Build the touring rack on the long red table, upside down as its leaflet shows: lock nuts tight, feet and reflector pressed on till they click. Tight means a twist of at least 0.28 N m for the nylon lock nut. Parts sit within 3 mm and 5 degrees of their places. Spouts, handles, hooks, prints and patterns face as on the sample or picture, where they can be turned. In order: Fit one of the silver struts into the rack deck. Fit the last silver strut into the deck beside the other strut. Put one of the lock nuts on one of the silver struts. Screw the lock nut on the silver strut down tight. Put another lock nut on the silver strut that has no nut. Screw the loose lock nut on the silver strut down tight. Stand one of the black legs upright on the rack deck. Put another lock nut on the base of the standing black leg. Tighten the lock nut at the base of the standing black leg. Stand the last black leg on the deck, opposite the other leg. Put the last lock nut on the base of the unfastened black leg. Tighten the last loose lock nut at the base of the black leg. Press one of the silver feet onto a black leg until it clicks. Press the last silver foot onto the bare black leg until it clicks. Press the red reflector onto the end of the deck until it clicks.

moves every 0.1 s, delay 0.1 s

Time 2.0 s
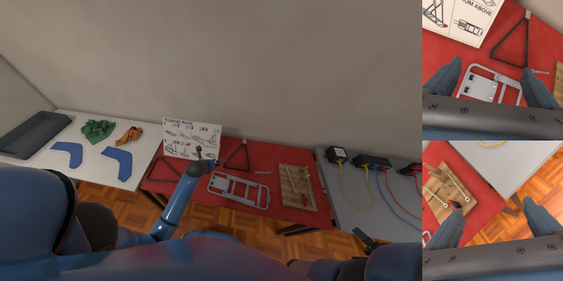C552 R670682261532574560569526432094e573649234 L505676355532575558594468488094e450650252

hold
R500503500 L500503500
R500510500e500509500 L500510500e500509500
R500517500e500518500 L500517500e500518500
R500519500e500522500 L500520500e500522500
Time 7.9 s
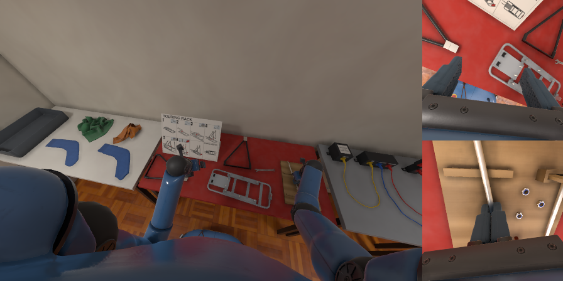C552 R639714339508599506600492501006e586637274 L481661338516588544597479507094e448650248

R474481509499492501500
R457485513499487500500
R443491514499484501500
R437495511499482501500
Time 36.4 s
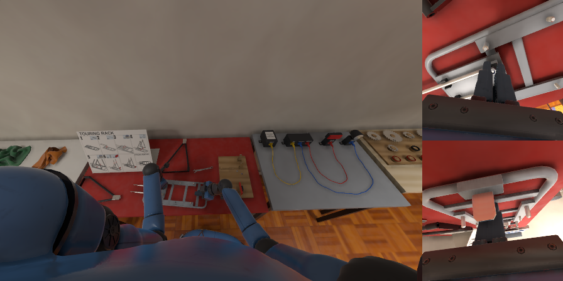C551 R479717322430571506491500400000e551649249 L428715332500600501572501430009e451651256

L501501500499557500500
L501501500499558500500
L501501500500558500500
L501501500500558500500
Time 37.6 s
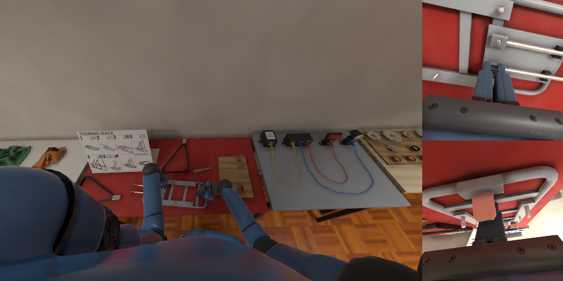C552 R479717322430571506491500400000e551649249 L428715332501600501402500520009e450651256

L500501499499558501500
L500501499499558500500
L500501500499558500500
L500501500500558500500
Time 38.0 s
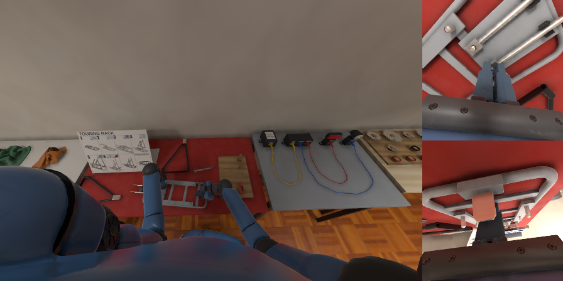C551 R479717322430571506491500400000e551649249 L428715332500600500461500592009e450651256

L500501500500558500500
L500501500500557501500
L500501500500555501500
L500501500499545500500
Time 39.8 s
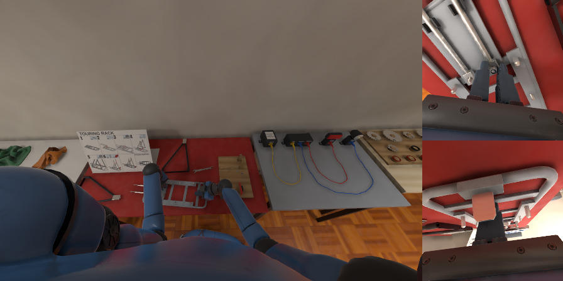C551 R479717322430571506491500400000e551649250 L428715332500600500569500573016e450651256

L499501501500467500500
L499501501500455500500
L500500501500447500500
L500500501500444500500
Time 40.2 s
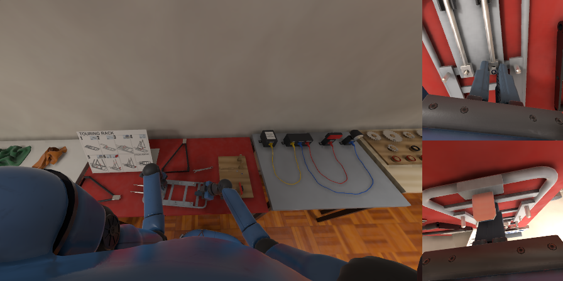C551 R479717322430571506491500400000e551649250 L428715332500600500521500598016e450651256

L500501501500443499500
L500501501500443499500
L500500501499443500500
L500500501499443500500
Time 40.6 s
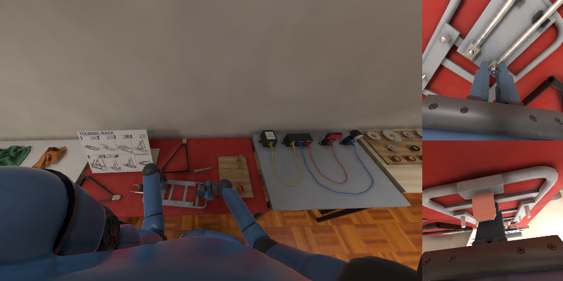C551 R479717322430571506491500400000e551649250 L428715332500600500449500586016e450651256

L499501502500443500500
L499501501500444500500
L500500501500443500500
L500500501500443500500
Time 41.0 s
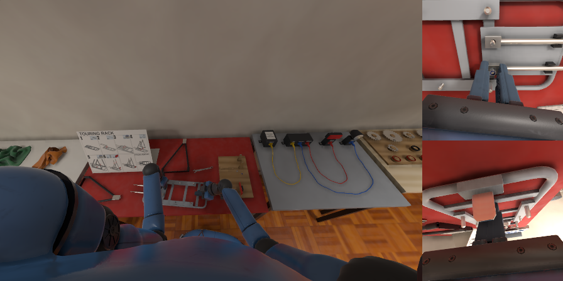C551 R479717322430571506491500400000e551649250 L428715332500600500402500518016e450651256

L500501501500444499500
L500501501500443499500
L500500501500443500500
L500500501500443500500
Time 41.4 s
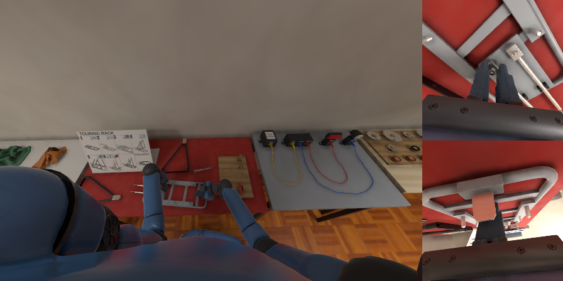C551 R479717322430571506491500400000e551649250 L428715332500600500422501437016e450651256

L499501501500443500500
L499501501500444500500
L500500501500444500500
L500500501500443499500
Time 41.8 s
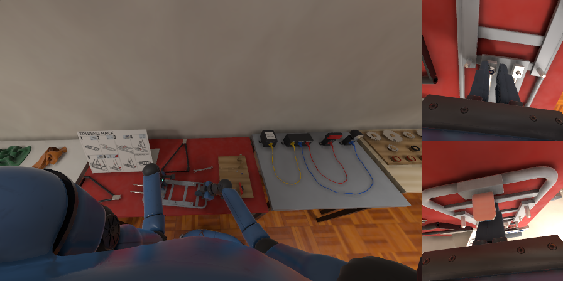C551 R479717322430571506491500400000e551649250 L428715332500600501497501400016e450651256

L500501501500443499500
L500501501500443500500
L500500502500445500500
L499500501500455500500
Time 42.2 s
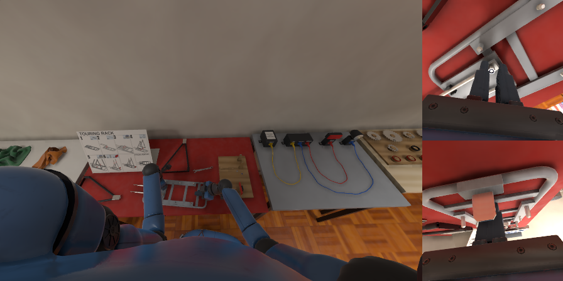C551 R479717322430571506491500400000e551649250 L428715332500600501574501432016e451651256

L499501501499468500500
L500501501499483500500
L500501501500494500500
hold
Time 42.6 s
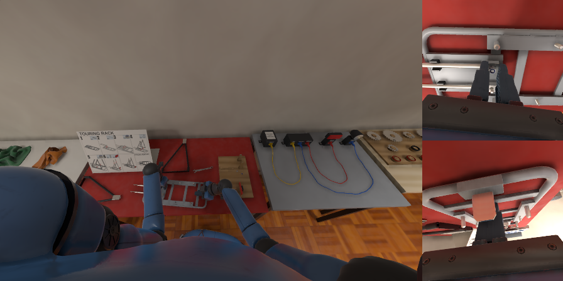C551 R479717322430571506491500400000e551649250 L428715332500600500597500476016e450651256

L500500501
L500500501500501500484
hold
hold
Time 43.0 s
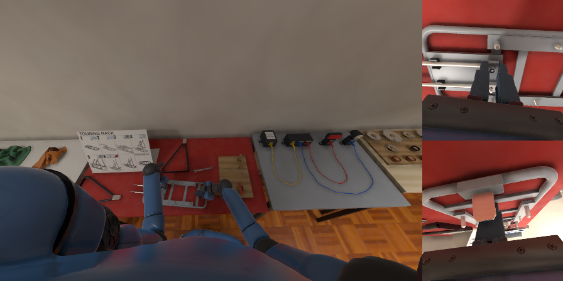C551 R479717322430571506491500400000e551649250 L428715332500600500597500477016e450651256

hold
hold
hold
L500501501500503499500
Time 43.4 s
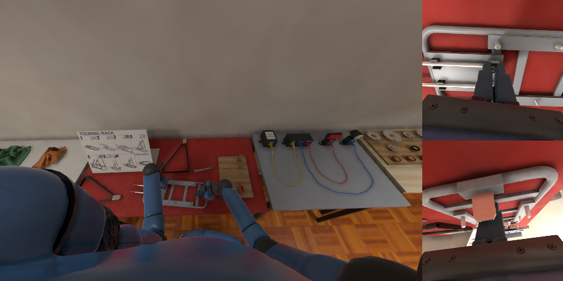C551 R479717322430571506491500400000e551649250 L428715332499600500597501477009e451651256

L500501502499517499500
L500501502499533500500
L501501502500546500500
L501501502500554500500
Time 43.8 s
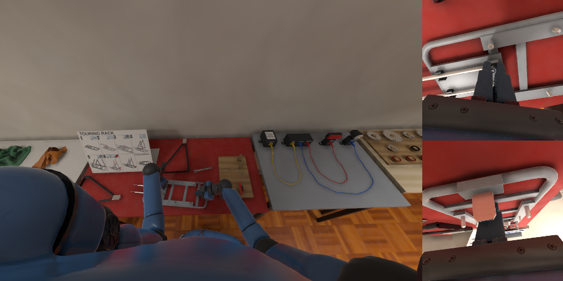C551 R479717322430571507491500400000e551649250 L427715332500600500584500446009e450651256

L501501502500557500500
L501501502500558499500
L501501501500558499500
L502501501499558500500
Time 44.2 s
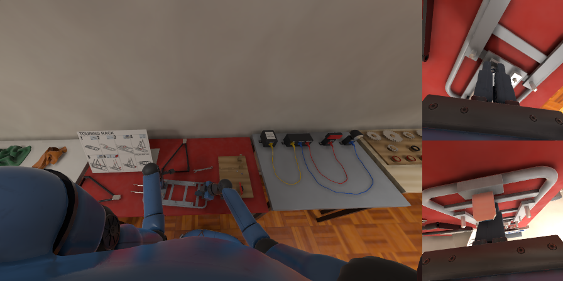C551 R479717322430571506491500400000e551649250 L427715332500600500515500401009e450651256

L502501501499557500500
L502501500499557499500
L502501500499558499500
L502501500499558500500
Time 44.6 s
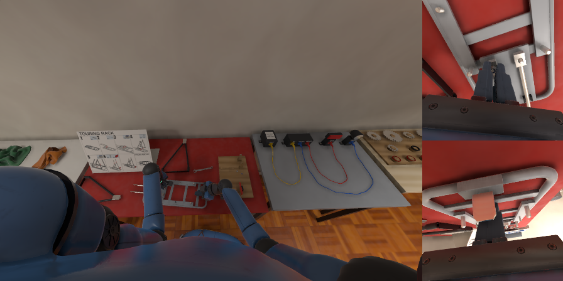C551 R480717322430571506491500400000e551649249 L427715333500600500435500424009e451651256

L501501499499558500500
L501500499499558500500
L501500499499557500500
L501500499499557500500
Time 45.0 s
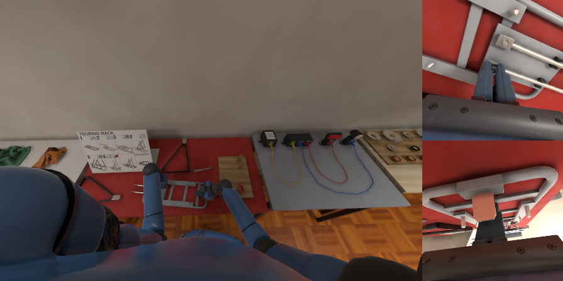C552 R479717322430571506491500400000e551649249 L428715333500600501400500510009e450651256

L500500499499558500500
L500500499499558500500
L499500499499558500500
L499500500499558501500
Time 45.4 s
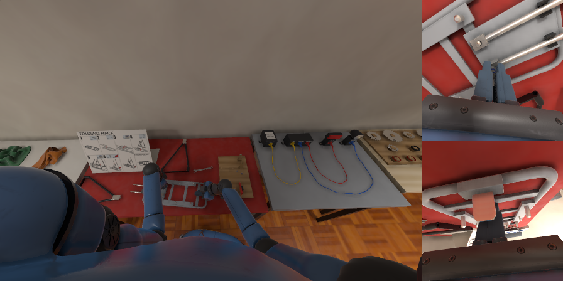C552 R479717322430571506491500400000e551649249 L428715332500600500443500582009e450651256

L499500500500557501500
L499500500500557500500
L499500500500557500500
L498500501500555501500
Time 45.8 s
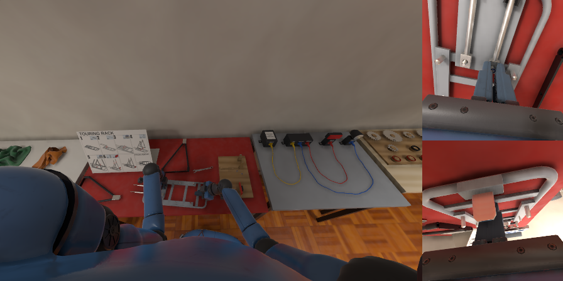C551 R479717322430571506491500400000e551649250 L428715332500600500514500599009e450651256

L498500501500545501500
L499500501500533500500
L499500502500518500500
hold
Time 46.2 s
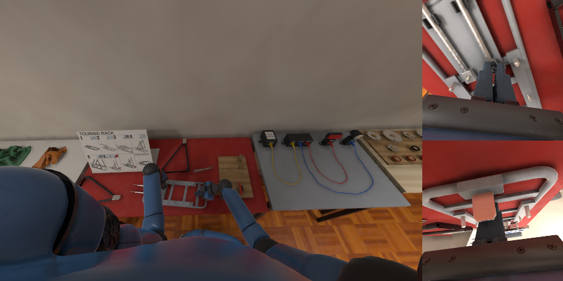C551 R479717322430571506491500400000e551649250 L428715332500600500567500574009e450651256

L499500502500501500500
hold
L499500502500500501510
L499500502500500501507
L499500502500500500500
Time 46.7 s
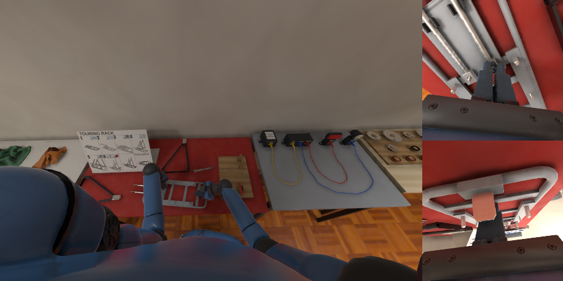C551 R479717322430571506491500400000e551649250 L428715332500600500569500572012e450651256

hold
L500501501500497500500
L500501500500483500500
L500501500500467500500
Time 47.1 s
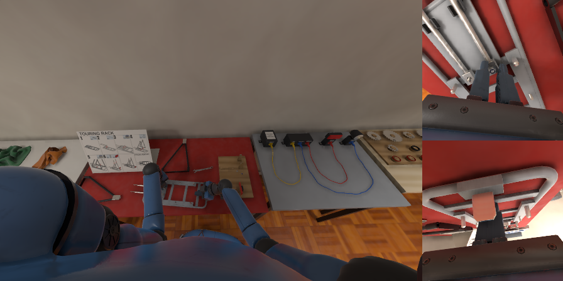C551 R479717322430571506491500400000e551649250 L428715332500600500568500574016e450651256

L500500501500455500500
L500500501500447500500
L500501501500444500500
L500501501500443500500
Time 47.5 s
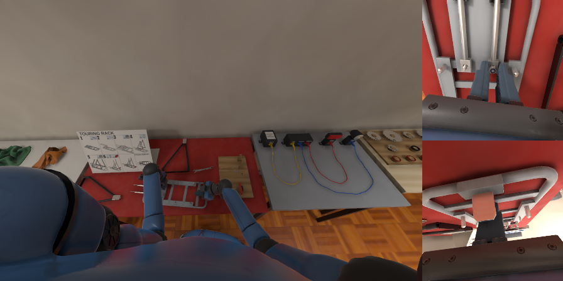C551 R479717322430571506491500400000e551649250 L428715332500600501500499600016e450651256

L499501501500444499500
L499501501500443499500
L500501501499443500500
L500500501499443500500
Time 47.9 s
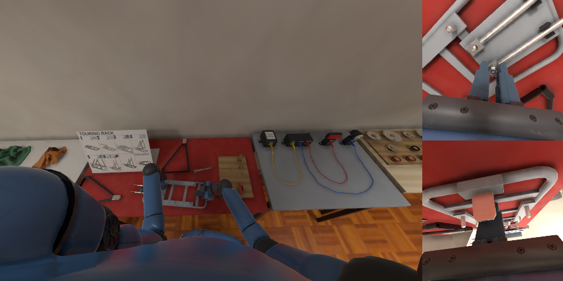C551 R479717322430571506491500400000e551649250 L428715332500600501432500573016e450651256

L500500501500443500500
L500501501500443500500
L500501501500443500500
L499500501500443500500
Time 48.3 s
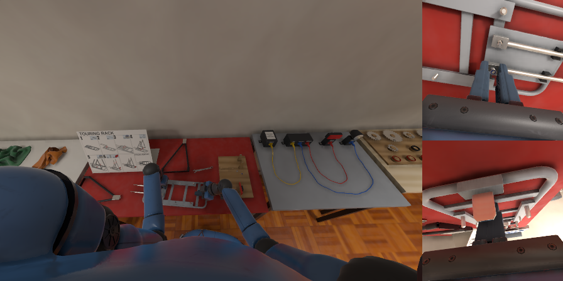C551 R479717322430571506491500400000e551649250 L428715332500600500400500497016e450651256

L499500501500444499500
L500501501500443499500
L500501501500443500500
L500501501500443500500
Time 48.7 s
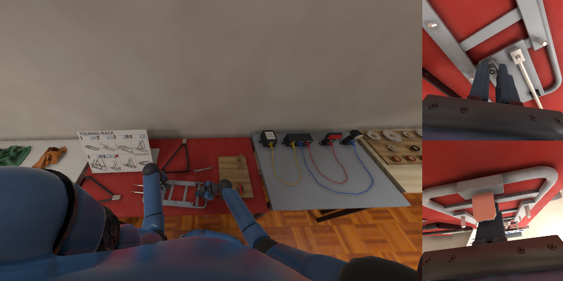C551 R479717322430571506491500400000e551649250 L428715332500600500446500416016e450651256

L500501501500444500500
L500500501500444500500
L500500501500443500500
L500501501500443500500
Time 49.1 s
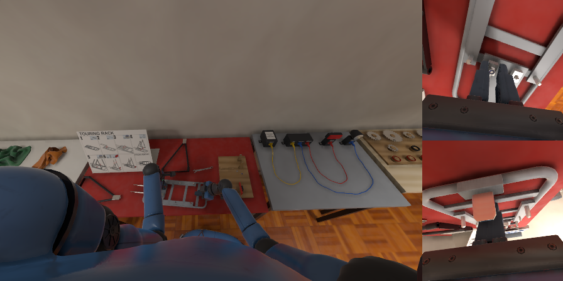C551 R479717322430571506491500400000e551649250 L428715332500600500517500402016e450651256

L499501501500443499500
L499501501500445499500
L500500501500455500500
L500500502500468500500
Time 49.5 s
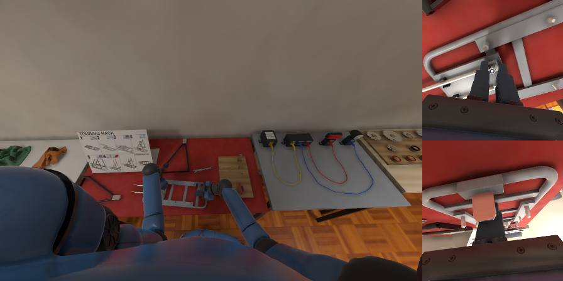C551 R479717322430571506491500400000e551649250 L428715332500600500586500448016e450651256

L500501501500483500500
hold
hold
hold
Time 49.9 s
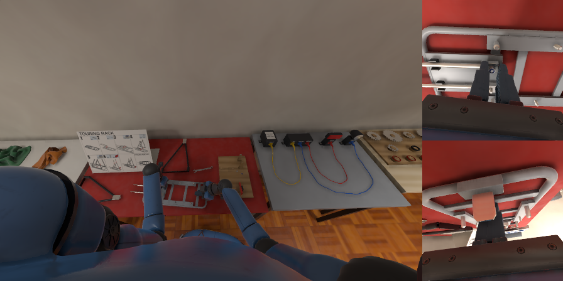C551 R479717322430571506491500400000e551649250 L428715332500600501597500476016e450651256

hold
hold
L500501503
hold
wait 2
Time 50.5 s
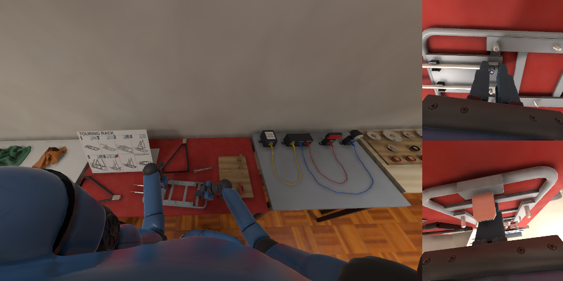C551 R479717322430571506491500400000e551649250 L428715333500600501597500476016e450651256

L499501501499500500484
hold
hold
L500500501
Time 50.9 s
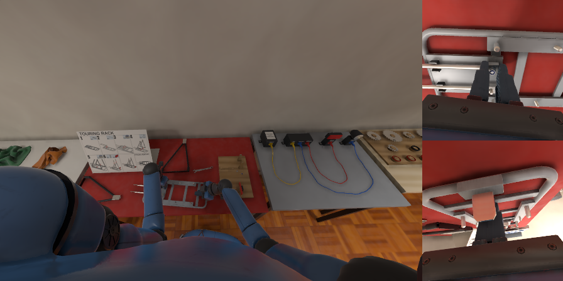C551 R479717322430571506491500400000e551649250 L428715333500600500597500476016e450651257

hold
hold
L500500500500509500500
L500500500500524500500
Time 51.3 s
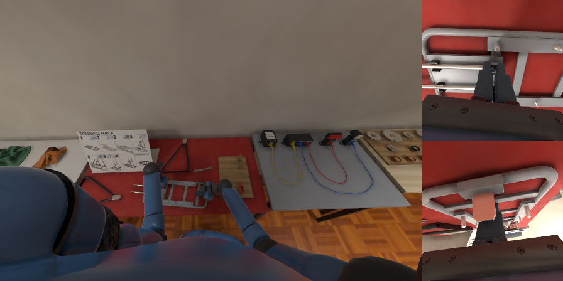C551 R479717322430571506491500400000e551649249 L428715333500600500597500475009e450651257

L500501500500539500500
L500501500500550500500
L500501500499556500500
L499500500499557500500
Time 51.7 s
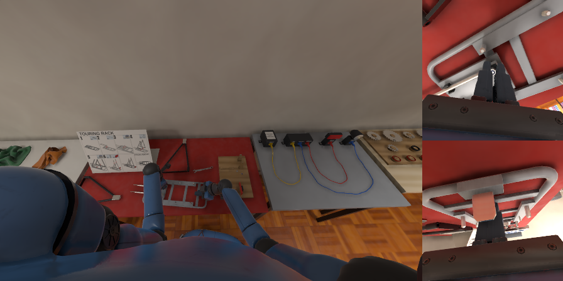C551 R479717322430571506491500400000e551649250 L428715332500600500555500417009e450651256

L499500500500557500500
L499500500500557500500
L499500501500557500500
L499500501500557500500
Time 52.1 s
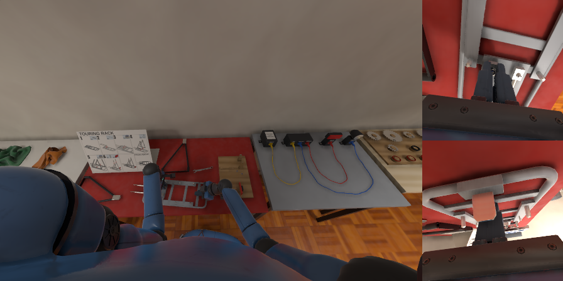C552 R479717322430571506491500400000e551649249 L428715332500600500483500401009e450651256

L499500501500557501500
L499500501500558501500
L499500501500557500500
L499500501500557500500
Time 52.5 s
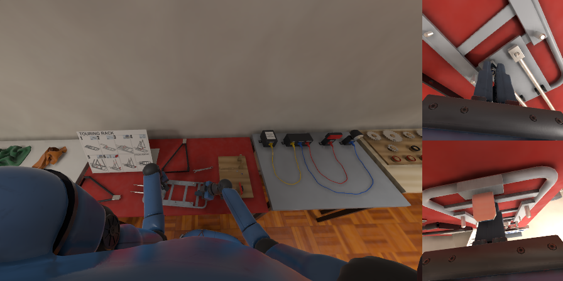C551 R479717322430571506491500400000e551649250 L428715332500600500414500448009e450651256

L500500502500557500500
L500500502500557500500
L500500502500557500500
L500500501500558500500
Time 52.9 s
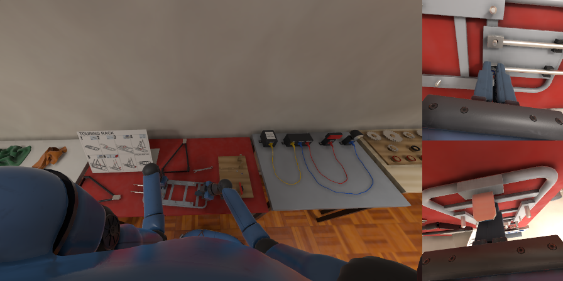C551 R479717322430571506491500400000e551649250 L428715332500600500405500530009e450651256

L500500501500558500500
L500500501500557500500
L501500501500557500500
L501500501500557500500
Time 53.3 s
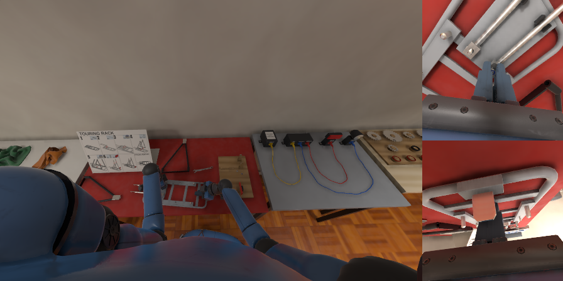C551 R479717322430571506491500400000e551649249 L427715332500600500461500592009e450651256

L501500501500557500500
L501500501500557500500
L501500501500551500500
L501500500500540499500
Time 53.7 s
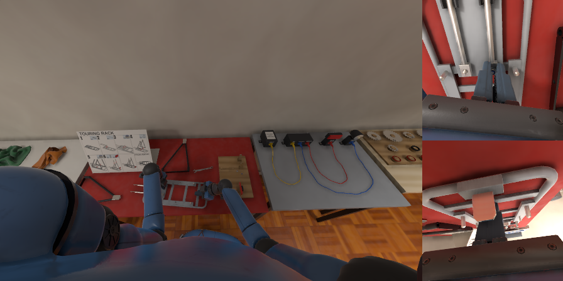C551 R479717322430571506491500400000e551649249 L428715332500600500550500586009e450651256

L501500500500525499500
L501500500500511500500
hold
hold
